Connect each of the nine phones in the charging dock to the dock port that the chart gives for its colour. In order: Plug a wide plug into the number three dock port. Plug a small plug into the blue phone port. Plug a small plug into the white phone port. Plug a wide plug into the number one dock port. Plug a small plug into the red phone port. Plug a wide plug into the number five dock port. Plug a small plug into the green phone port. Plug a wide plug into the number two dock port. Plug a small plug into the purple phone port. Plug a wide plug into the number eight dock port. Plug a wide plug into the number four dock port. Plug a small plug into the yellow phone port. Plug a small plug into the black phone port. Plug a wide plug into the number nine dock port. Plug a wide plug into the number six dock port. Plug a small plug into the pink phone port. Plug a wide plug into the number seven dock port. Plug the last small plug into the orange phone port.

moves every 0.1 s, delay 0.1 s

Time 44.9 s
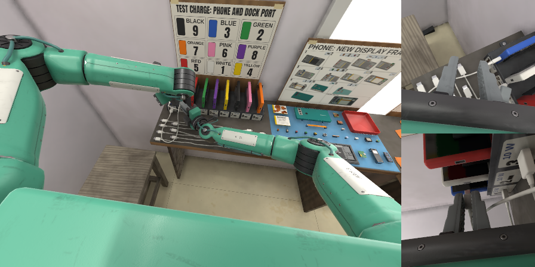C553 R476637397440500580501600500011e587609310 L459615383448571548568500573028e400550338

hold
hold
R501498500
R502498502
R502498503
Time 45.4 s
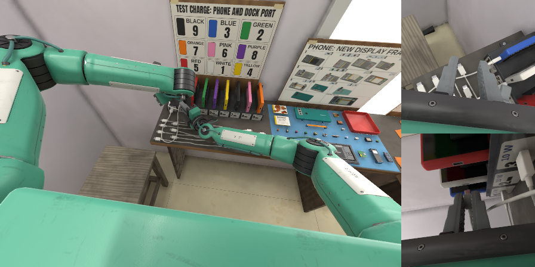C553 R476637397440501580501600500011e587609310 L459615383448571548568500573028e400550338

R501498503
R501498503
R501498503
R501499503
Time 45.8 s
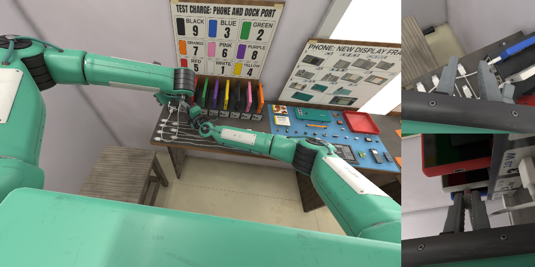C553 R476637399440501580501600500011e586609310 L459615383448571548568500573028e400550338

R502499503
R502499504
R503498506
R504498508
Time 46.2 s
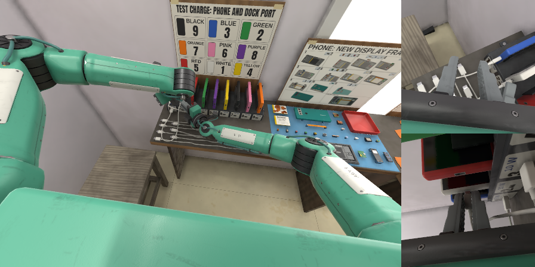C553 R476637400439500579501600500011e586609311 L459615383448571548568500573028e400550339

R505498509
R505498511
R506498512
R506497512
